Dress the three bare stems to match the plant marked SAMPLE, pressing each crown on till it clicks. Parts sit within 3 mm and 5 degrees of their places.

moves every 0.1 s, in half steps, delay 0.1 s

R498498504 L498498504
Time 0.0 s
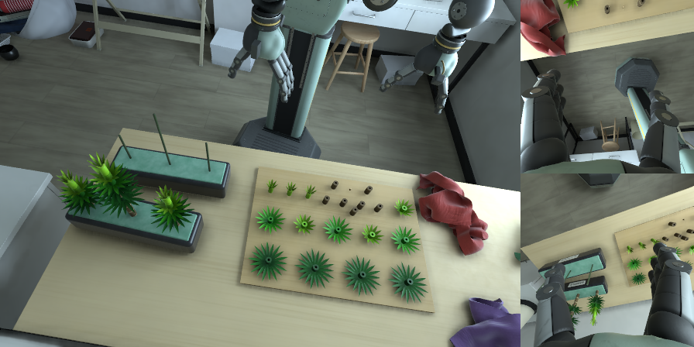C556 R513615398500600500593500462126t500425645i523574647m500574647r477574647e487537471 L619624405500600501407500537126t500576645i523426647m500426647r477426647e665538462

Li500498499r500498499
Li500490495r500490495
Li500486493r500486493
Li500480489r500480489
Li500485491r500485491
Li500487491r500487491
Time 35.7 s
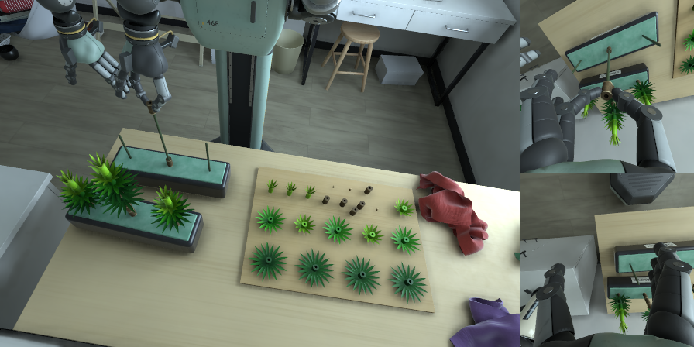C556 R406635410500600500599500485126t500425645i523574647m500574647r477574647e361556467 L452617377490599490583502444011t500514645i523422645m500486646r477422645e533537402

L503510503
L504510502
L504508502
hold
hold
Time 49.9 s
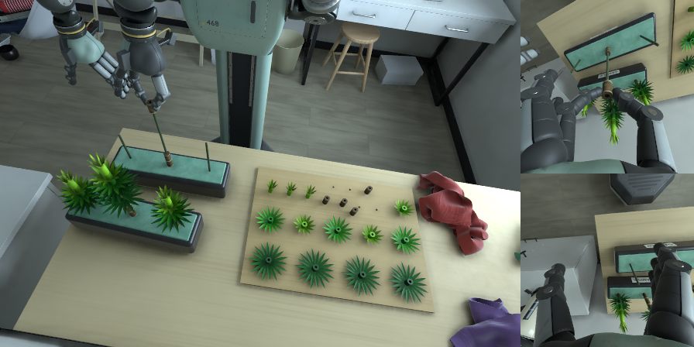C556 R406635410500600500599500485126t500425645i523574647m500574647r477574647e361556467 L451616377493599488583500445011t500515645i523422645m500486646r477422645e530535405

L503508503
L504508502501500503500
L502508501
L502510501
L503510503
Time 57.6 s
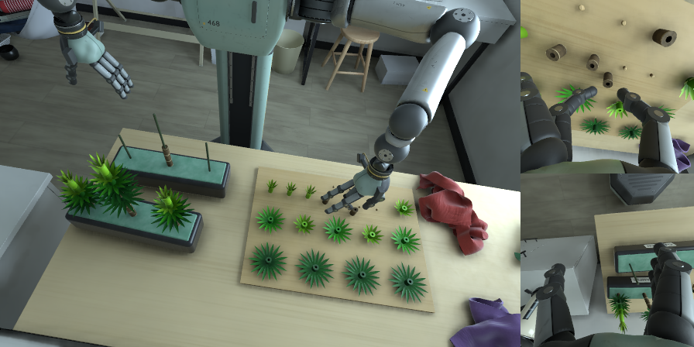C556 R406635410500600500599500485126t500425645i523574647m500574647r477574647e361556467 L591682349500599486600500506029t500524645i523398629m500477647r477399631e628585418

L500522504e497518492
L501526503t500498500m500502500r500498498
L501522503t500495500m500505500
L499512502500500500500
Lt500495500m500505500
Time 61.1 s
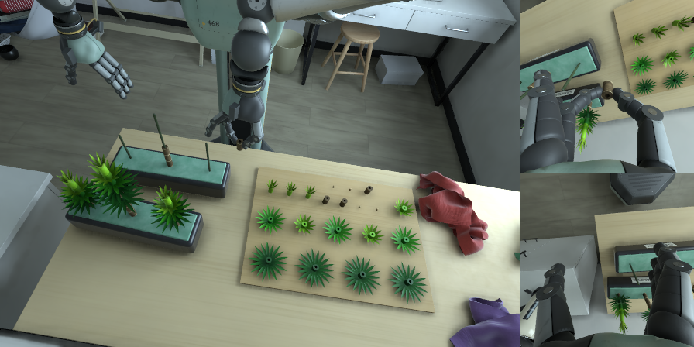C556 R406635410500600500599500485126t500425645i523574647m500574647r477574647e361556468 L496634369494599488585499447011t500515644i523414642m500487646r477421645e572545394

L413490519e421494490
L439498515499502502500
L466506509
L485504504
L497502503
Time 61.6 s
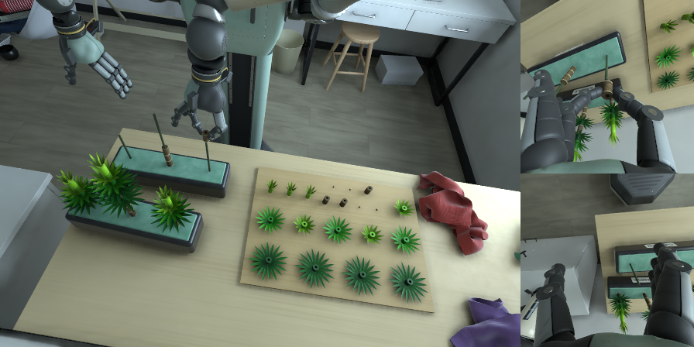C556 R406635410500600500599500485126t500425645i523574647m500574647r477574647e361556467 L481634372493599488584499445011t500515644i523414642m500487646r477421645e558545393

hold
hold
hold
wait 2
L506500501
hold
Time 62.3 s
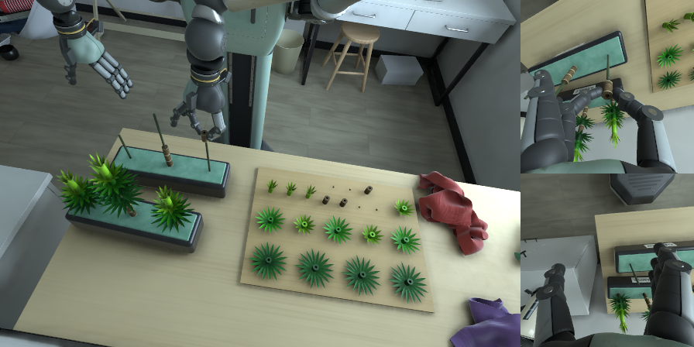C556 R406635410500600500599500485126t500425645i523574647m500574647r477574647e361556468 L481635372493599488583500445011t500515644i523414642m500487646r477421645e558545393

hold
L503498503
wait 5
L503500503
L503506503502500501500
L503510503501500503500
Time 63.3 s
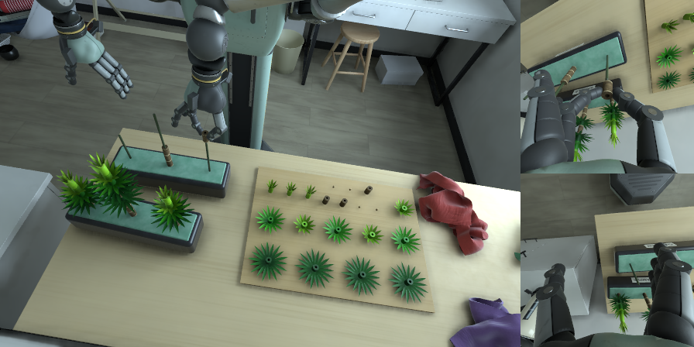C556 R406635410500600500599500485126t500425645i523574647m500574647r477574647e361556468 L481635372492599489583500445011t500515644i523413642m500487646r477421645e559545392

L501510503501500503500
L501508503
L504508502
L504510502
L502510501
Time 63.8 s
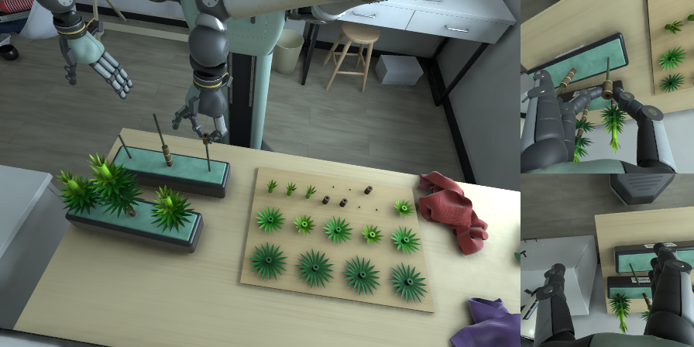C556 R406635410500600500599500485126t500425645i523574647m500574647r477574647e361556468 L481638372491599489583501445011t500515644i523413642m500487646r477421645e559547391

L501508503
L503502503
hold
hold
hold
L502508501499500502500
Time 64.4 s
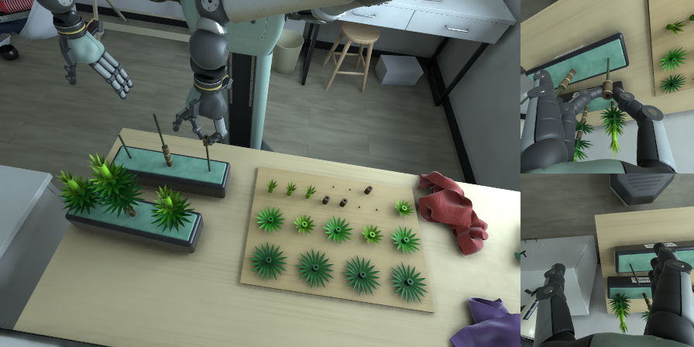C556 R406635410500600500599500485126t500425645i523574647m500574647r477574647e361556468 L481639373491599489583501445011t500515644i523413642m500487646r477421645e559548391

L502518501497500503500
L504534502488500508500
L505548504479500513500
L506554507472500519500e523524488
L506556507469500522500
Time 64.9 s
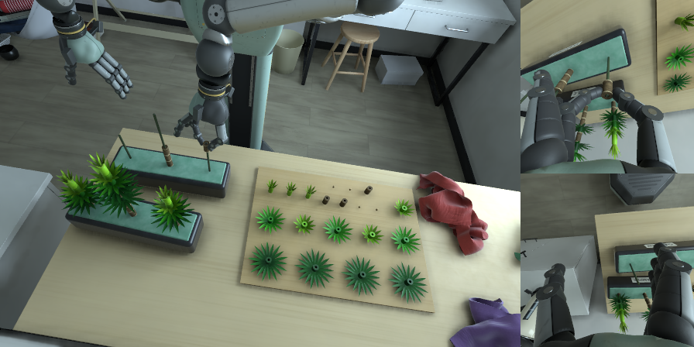C556 R406635410501600500599500485126t500425645i523574647m500574647r477574647e361556468 L481648373484596478583501445011t500515644i523413642m500487646r477421645e563553388

L504556506470500520500
L505558504475500518500
L503558503484500511500
L502554501
L502546501497500501500
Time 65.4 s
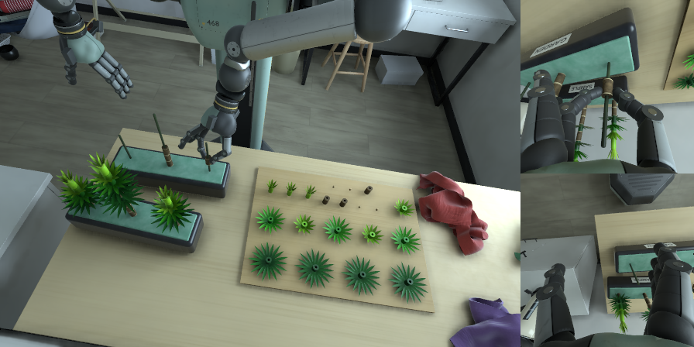C556 R406635410500600500599500485126t500425645i523574647m500574647r477574647e361556468 L482664373471587460583502444011t500515644i523413642m500486646r477421645e563564383

L502536501e489522491
L502524501e492514494
L502512501
L502504501
hold
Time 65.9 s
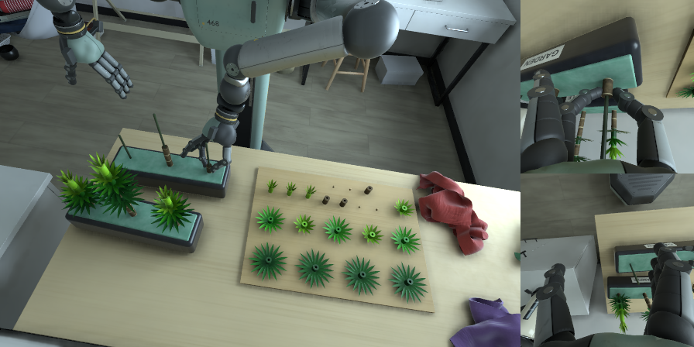C556 R406635410500600500599500485126t500425645i523574647m500574647r477574647e361556467 L481671373471586459583502445011t500515644i523413642m500487646r477421645e561567381

hold
Lt500496499i500499499m500506498
L502498501t500499500i500499500m500501500
Lt500501500m500499500
L503496503i500499499
L507492509t500501500m500499500
L515486515t500502500r500498499
L533486519t500506500m500495500r500497499
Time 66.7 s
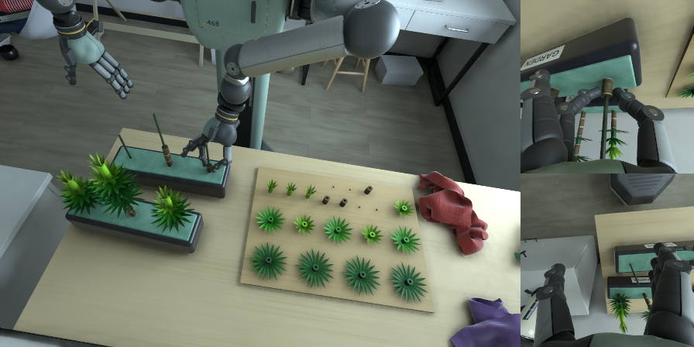C556 R406635410500600500599500485126t500425645i523574647m500574647r477574647e361556467 L482670374471586459583502444015t500517645i523414642m500484647r477421645e562566382

L556488522t500502500i500492495m500499500r500488494
L585490519501500498500t500504500i500488491m500496500r500486492
L607490513503500497500t500501500m500499500r500487491e617496533
L622494509506502496500t500505500i500492493m500495500r500488491e642504550
L627496504509504493500t500504500i500492493r500490492e652516567
